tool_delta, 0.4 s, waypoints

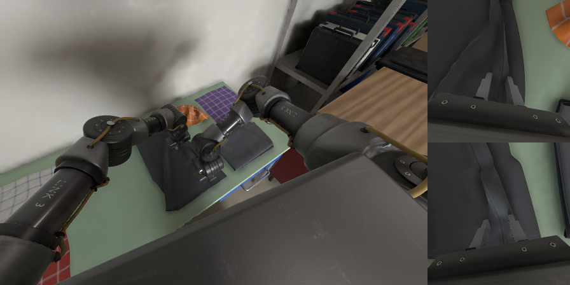R -39 690 282, -14 97 22, 83 -1 56, 40. L -188 692 448, -15 97 22, 83 0 56, 30. Base. Head -22 56. Camera 1516, 0 83 56, 100 0 0

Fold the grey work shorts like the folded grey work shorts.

R500500501500500500496 L500501501500500500505 B500500500
